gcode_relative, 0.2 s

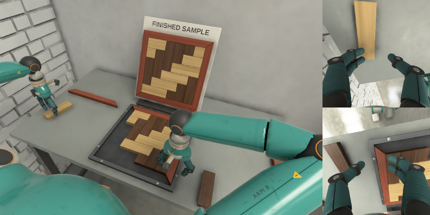R 353 -160 78, 0 1 -100, 13 99 1, 52, tips 0 -35 145, 12 34 147, -12 34 147. L 443 488 54, -1 -1 -100, -29 -96 1, 53, tips 0 36 145, 12 -34 147, -12 -34 147. Base. Camera -3 -226 680, 71 25 -66, 36 -93 3

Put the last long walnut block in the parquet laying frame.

T1 G91 G1 X4.8 Y-53.4 Z-0.7 A0.2 B0.4 C3.9 S52.9
T2 G91 G1 X0.0 Y0.0 Z0.0 A0.0 B0.0 C0.0 S53.5
